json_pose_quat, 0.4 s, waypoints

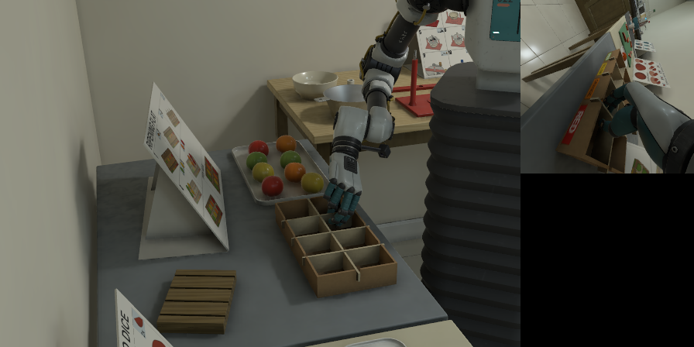R 297 -312 34, 36 -34 -87, 77 63 8, 18, tips 15 30 125, 24 63 126, 6 63 125, -10 40 65, -21 39 59. Base. Camera 1536 134 749, -81 -41 -42, -43 90 -5
{"arm": {"position": [0.297, -0.312, 0.034], "rotation": [0.243, 0.425, 0.869, -0.075], "gripper": 0.018, "thumb": [0.015, 0.030, 0.125], "index": [0.024, 0.063, 0.126], "middle": [0.006, 0.063, 0.125], "ring": [-0.010, 0.040, 0.065], "little": [-0.021, 0.039, 0.059]}, "base": [0.000, 0.000, 0.000]}

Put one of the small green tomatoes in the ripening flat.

{"arm": {"position": [0.296, -0.312, 0.079], "little": [-0.021, 0.040, 0.059]}}
